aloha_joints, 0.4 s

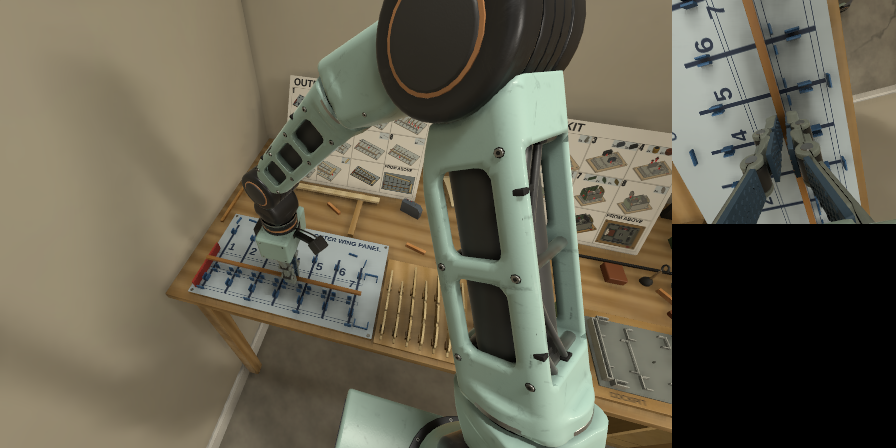R joints -31 34 24 113 -22 38 159, 314 347 923, 0 0 -100, -100 -1 0, 7. Torso joints 406. Base. Head 15 51. Camera -7 155 1537, 61 17 -77, 27 -96 0
[-0.544, 0.594, 0.420, 1.970, -0.392, 0.658, 2.778, 0.05, 0.406, 0.000, 0.000, 0.000, 0.269, 0.883]

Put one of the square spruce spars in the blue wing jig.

[-0.607, 0.618, 0.348, 1.980, -0.357, 0.607, 2.755, 0.00, 0.405, 0.000, 0.000, 0.000, 0.269, 0.883]
